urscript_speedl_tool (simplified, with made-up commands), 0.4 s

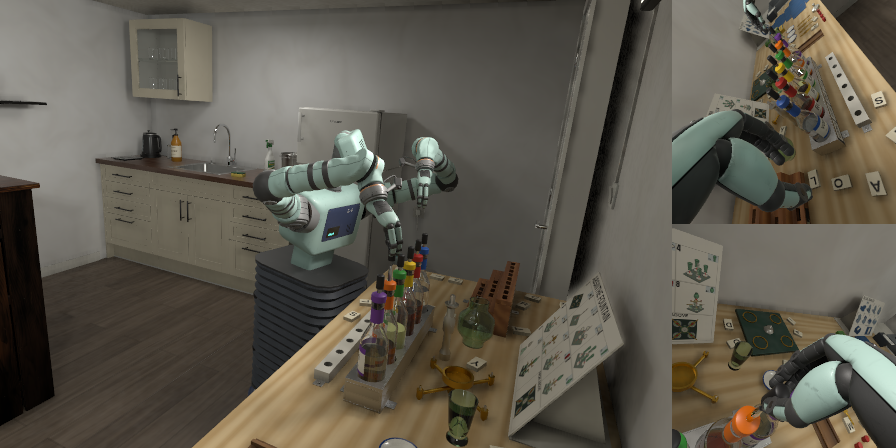R 148 296 938, 21 98 5, 23 0 -97, 10, tips 12 28 104, 18 49 105, 3 51 104. L 303 288 1449, 0 100 0, 3 0 100, 32, tips 13 -17 105, 18 -62 105, 3 -62 106. Base. Camera 1448, 2 25 97, 100 -6 0

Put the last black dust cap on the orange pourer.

right: speedl(in_tool([-0.003, 0.000, 0.007, 0.00, 0.05, 0.00]), a=5)
right: rq_move(255)
right: set_thumb([0.000, 0.000, 0.000])
right: set_index([0.000, 0.000, 0.000])
right: set_middle([0.000, 0.000, 0.000])
left: speedl(in_tool([0.000, 0.000, 0.000, 0.00, 0.00, 0.00]), a=5)
left: rq_move(153)
left: set_thumb([0.000, 0.000, 0.000])
left: set_index([0.000, 0.000, 0.000])
left: set_middle([0.000, 0.000, 0.000])
set_base([0.000, 0.000, 0.000])
